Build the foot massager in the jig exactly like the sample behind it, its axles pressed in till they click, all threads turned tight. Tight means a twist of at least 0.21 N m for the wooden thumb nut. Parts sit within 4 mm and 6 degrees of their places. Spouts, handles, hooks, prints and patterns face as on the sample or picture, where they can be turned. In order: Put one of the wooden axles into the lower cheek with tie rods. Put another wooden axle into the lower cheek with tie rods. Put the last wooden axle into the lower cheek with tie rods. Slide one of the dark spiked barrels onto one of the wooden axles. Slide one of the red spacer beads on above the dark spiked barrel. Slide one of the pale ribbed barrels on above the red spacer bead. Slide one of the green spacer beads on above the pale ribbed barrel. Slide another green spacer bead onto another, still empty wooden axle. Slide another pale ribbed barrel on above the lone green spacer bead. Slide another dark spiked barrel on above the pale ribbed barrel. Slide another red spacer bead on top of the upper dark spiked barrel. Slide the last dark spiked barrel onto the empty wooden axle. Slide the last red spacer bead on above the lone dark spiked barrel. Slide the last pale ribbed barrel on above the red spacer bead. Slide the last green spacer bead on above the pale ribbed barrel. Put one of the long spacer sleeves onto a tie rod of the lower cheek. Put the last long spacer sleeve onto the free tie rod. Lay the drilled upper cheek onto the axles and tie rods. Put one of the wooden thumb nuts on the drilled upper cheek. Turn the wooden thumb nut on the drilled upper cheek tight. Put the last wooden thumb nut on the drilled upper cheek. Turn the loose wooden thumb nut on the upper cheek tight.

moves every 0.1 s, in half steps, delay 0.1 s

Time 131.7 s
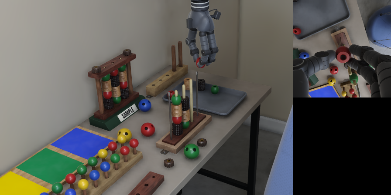C527 R529649600500600501550501413023t500476676i515523678m485521678e631535631

R461504452500466500500e450494490
R459508453501464502500e447502495
R462508456501466502500e451514503
R468510463500472500500e457514503
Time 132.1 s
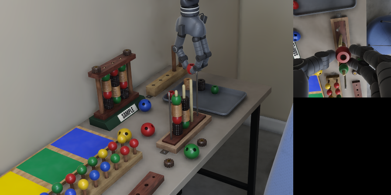C527 R521650591501600500569500428023t500476676i515523678m485521678e618532628

R476510471498482501500e469508500
R485508481
R493506487
R497502495
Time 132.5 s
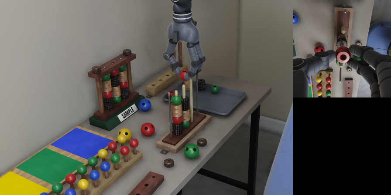C527 R514652584500600500581500441023t500476676i515523678m485521678e610533627

hold
hold
hold
R499506496
